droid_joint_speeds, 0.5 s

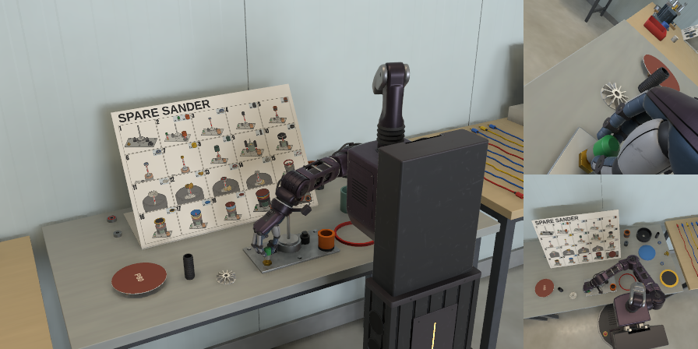R joints 73 -6 -93 110 58 -59 31, 251 244 50, -6 2 -100, 1 100 2, 13, tips 12 27 104, 20 52 105, 5 53 105, -9 36 47, -18 35 43. Torso joints 616. Base. Camera -1074 844 952, 83 -37 -42, -42 -91 -4

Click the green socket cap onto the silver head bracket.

[0.05, -0.01, 0.05, 0.03, 0.06, -0.04, 0.01, 1.00, -0.001, -0.011, 0.006, 0.000, 0.005, 0.003, 0.000, 0.003, 0.001, 0.000, 0.000, 0.000, 0.000, 0.000, 0.000, 0.000, 0.000, 0.000, 0.000]
